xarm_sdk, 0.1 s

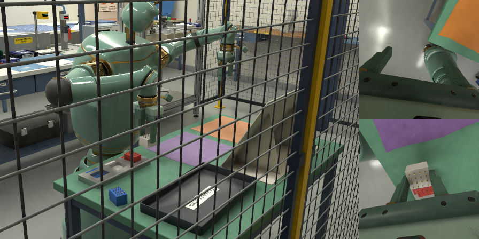R 403 -282 81, 1 0 -100, 96 -26 1, 43. L 414 392 176, 0 0 -100, 0 -100 0, 110. Base. Camera 1129 -1452 615, -43 84 -32, 88 47 3
right.set_servo_cartesian([402.5, -281.8, 81.5, 179.6, -0.2, 74.6])
right.set_gripper_position(332)
left.set_servo_cartesian([414.4, 392.1, 176.2, 180.0, 0.0, 0.1])
left.set_gripper_position(850)
base.move(0.0, 0.0, 0.0)

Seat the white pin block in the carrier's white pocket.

right.set_servo_cartesian([392.3, -328.5, 89.9, 179.7, -0.2, 76.5])
right.set_gripper_position(247)
left.set_servo_cartesian([414.2, 391.8, 176.3, 180.0, 0.0, 0.1])
base.move(0.0, 0.1, 0.0)
